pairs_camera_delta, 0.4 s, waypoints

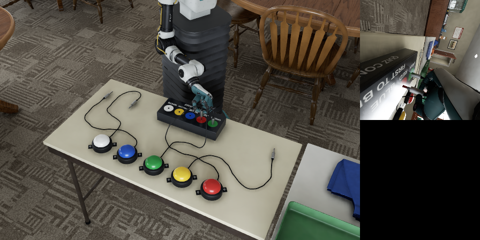R 103 -30 1803, -18 94 -28, 98 15 -14, 3, tips 18 33 107, 18 58 109, 6 45 63, -10 43 56, -21 41 51. Base. Camera 1315, 0 -73 -68

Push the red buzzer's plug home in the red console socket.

position x=+0 y=+2 z=+3 grip=-3 thumb thumb_x=-1 thumb_y=+5 thumb_z=-2 index index_x=+1 index_y=-7 index_z=-4 middle middle_x=+0 middle_y=+0 middle_z=+0 ring ring_x=+0 ring_y=+0 ring_z=+0 little little_x=+1 little_y=+0 little_z=+0 | base forward=+0 left=+0 turn_left=+0.0
